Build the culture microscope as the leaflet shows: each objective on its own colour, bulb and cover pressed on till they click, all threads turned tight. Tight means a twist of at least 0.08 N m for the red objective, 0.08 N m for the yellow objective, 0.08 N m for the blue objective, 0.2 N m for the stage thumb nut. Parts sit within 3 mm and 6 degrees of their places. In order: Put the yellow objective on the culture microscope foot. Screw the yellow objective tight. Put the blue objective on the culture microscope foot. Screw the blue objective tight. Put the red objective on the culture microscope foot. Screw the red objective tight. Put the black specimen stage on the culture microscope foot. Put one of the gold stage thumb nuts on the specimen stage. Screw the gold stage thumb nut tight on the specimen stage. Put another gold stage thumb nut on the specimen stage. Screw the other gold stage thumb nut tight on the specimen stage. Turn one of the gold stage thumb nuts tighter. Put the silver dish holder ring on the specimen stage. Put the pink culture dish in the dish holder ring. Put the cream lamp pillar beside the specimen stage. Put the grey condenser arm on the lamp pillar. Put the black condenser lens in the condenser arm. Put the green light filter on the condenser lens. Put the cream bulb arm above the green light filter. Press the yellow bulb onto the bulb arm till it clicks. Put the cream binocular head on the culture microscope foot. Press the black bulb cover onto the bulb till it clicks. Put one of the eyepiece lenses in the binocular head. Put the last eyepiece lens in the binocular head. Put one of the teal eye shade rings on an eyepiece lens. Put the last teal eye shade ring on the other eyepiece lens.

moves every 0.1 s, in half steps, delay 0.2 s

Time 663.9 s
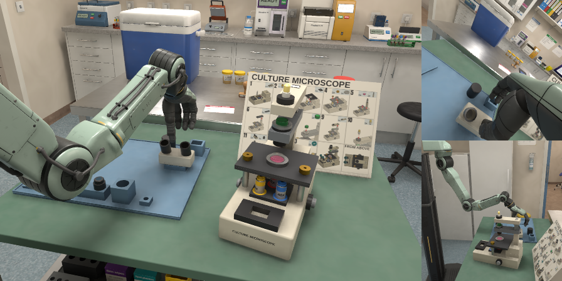C528 R475614473501600502518497598064t520515648i527598650m505597650r484598646e435584370

hold
hold
R502498499
hold
hold
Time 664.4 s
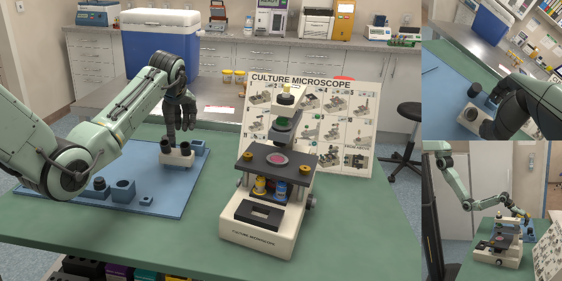C528 R475614473500600502518497598064t520515648i527598650m505597650r484598646e434584370

R500502500
R500518500
R500536500
R500544500
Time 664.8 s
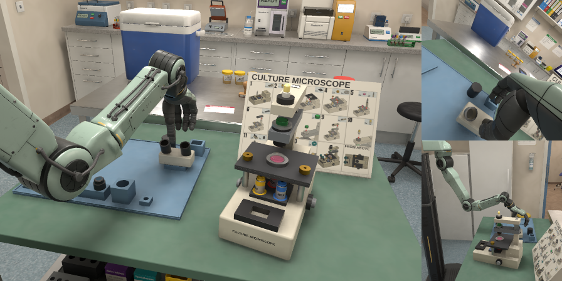C528 R475615473501600503518497598064t520515648i527598650m505597650r484598646e435584370

R500546500
R500548500500502500500
R500548500t500503500i500498500m500498500r500498500
R499542498t500506500i500495500m500495500r500495500
